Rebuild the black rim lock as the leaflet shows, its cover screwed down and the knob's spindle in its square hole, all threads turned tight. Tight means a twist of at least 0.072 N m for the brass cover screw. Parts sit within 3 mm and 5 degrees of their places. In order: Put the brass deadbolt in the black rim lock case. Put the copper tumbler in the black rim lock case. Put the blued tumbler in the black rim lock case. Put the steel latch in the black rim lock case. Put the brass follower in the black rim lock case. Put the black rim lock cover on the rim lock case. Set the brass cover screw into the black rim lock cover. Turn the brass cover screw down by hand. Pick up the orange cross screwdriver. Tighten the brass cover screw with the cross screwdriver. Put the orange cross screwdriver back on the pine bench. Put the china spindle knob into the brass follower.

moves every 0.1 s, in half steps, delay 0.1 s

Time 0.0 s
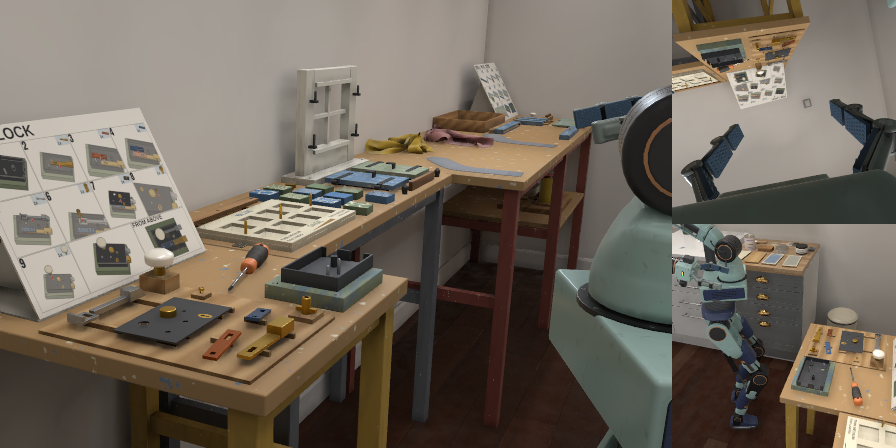C514 R577529496405528514485500401138e651474405

hold
B500499500
B499496500
B498492500
B497488500
B497484500
B496481500
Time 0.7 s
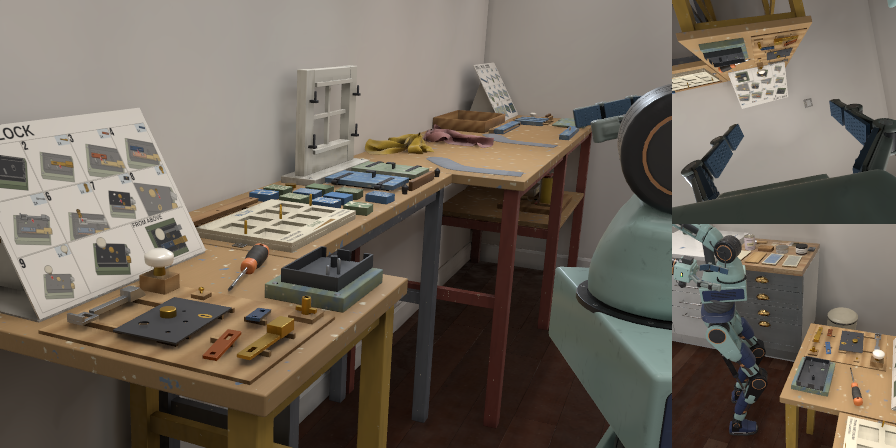C514 R578529499405528514485500401138e651474408

B495477500
B494474500
B493472500
B493469500
B492467500
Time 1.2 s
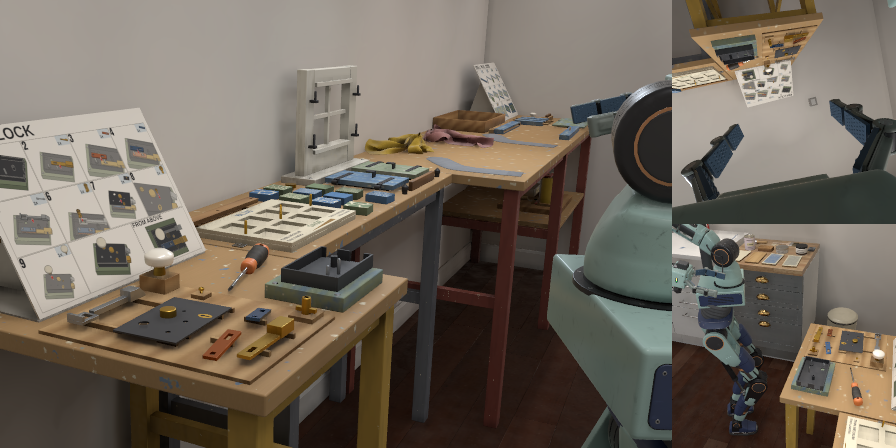C514 R581529513405528514485500401138e655474425

B492464500
B492463500
B492462500
B491462500
B491462500
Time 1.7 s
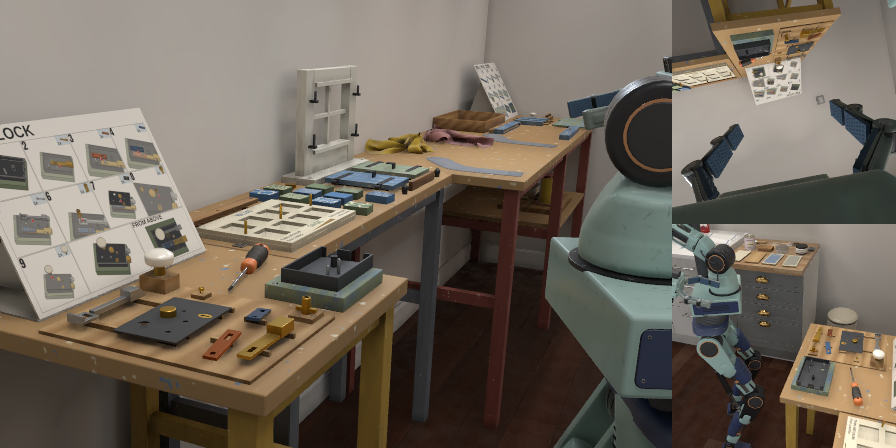C514 R585529531405528514485500401138e659474441

B491462500
B492462500
B492463500
B492465500
B492466500
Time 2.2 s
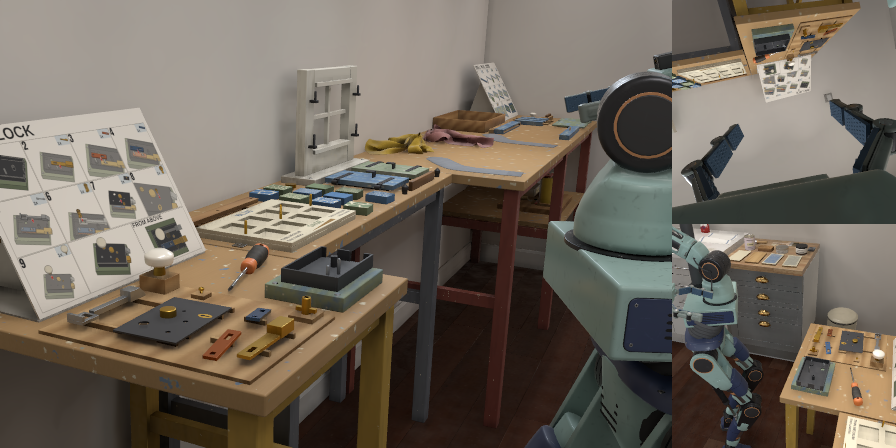C514 R590529552405528514485500401138e663474461

B493469500
B493471500
B494474500
B495477500
B496481500
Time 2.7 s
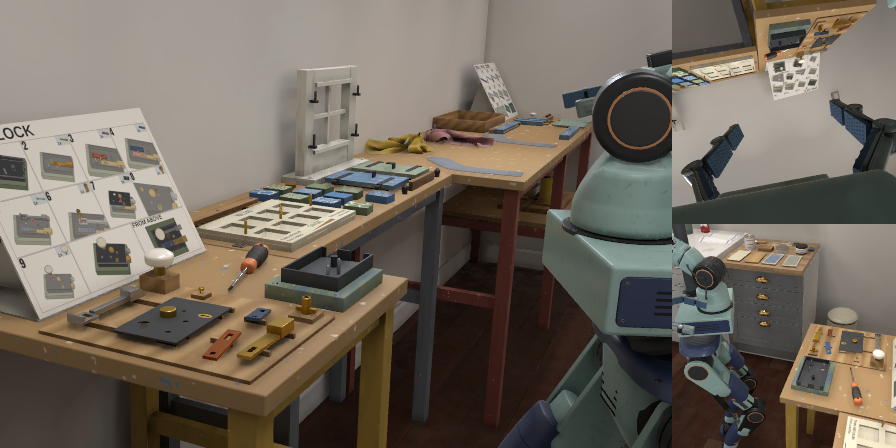C514 R594529569405528514485500401138e668474480

B496484500
B497488500
B498491500
hold
hold
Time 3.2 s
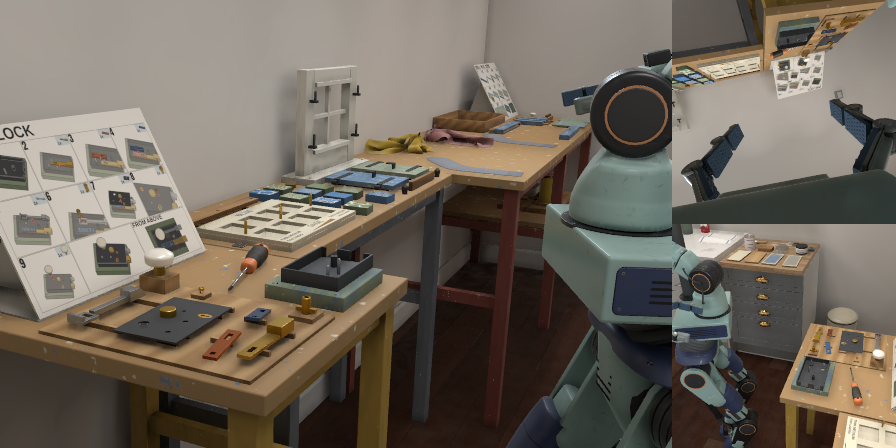C514 R596529576405528514485500401138e669474486

hold
hold
hold
hold
R497502501501498498500
R489504500502496494500
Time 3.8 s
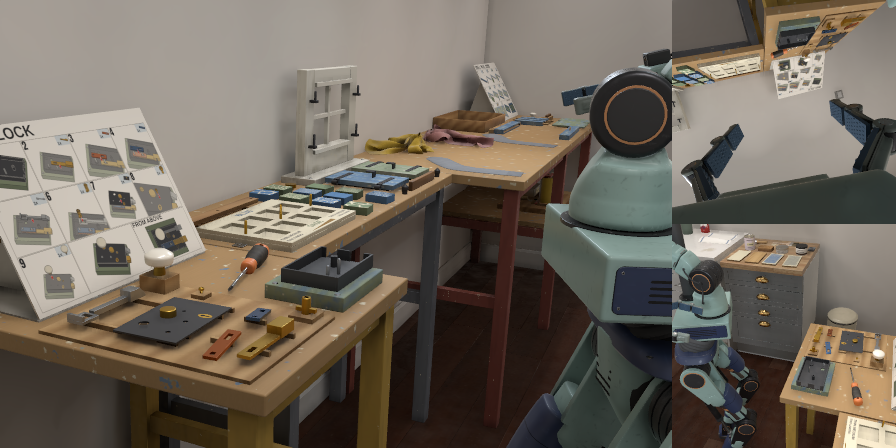C514 R596529576405528514485500401138e669474486

R478506501505492487500
R468510501507486481500
R456516504509482475500
R447520505513478469500e474460544
R438522501518472462500e466454549
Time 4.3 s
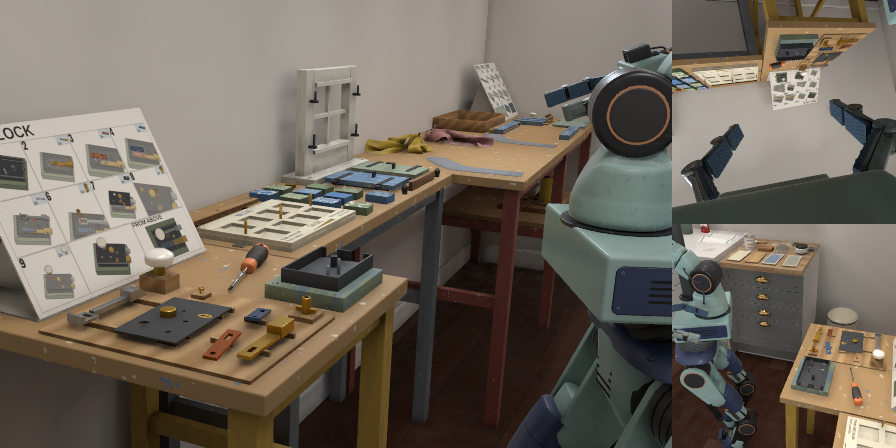C514 R589531577408540506496506400138e666468492

R434524502521468459500e455448554
R426526499526462456500e441444558
R417528496533456454500e429440558
R410528491538452454500e418440552
R405528487544446454500e407440548
